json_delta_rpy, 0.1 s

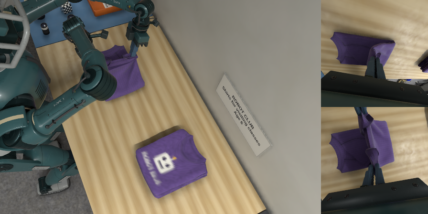R 361 37 128, 28 -16 -95, 6 -98 18, 6. L 513 46 129, -27 -18 -95, 7 -98 17, 3. Base. Camera 252 -684 1134, 25 40 -88, 93 -36 10

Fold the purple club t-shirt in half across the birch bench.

{"right": {"position": {"x": -0.2, "y": 6.5, "z": -1.2}, "grip": 0.05}, "left": {"position": {"x": -0.7, "y": 7.4, "z": -1.1}, "grip": 0.00}}
